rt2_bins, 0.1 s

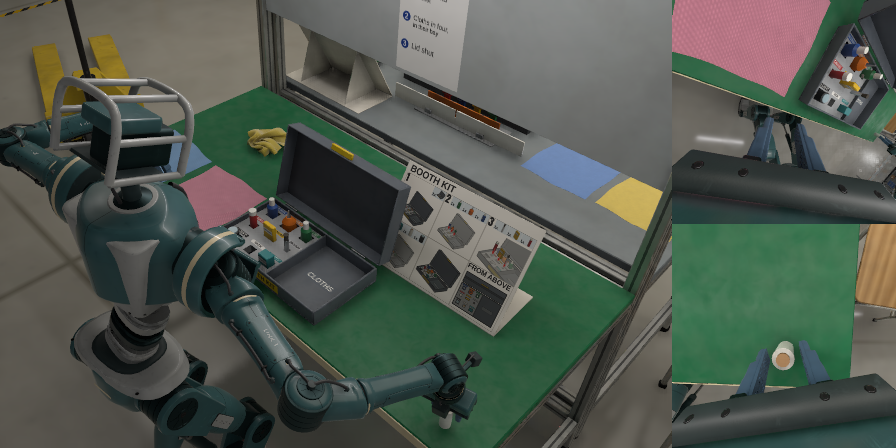R 272 -658 852, 28 3 -96, 10 -99 0, 42. L 342 337 984, 7 -47 -88, 14 -87 47, 30. Base. Camera -535 -973 2094, 60 47 -65, 63 -78 1

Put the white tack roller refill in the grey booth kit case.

0 128 128 128 128 128 128 165 128 128 128 128 128 128 185 128 128 128
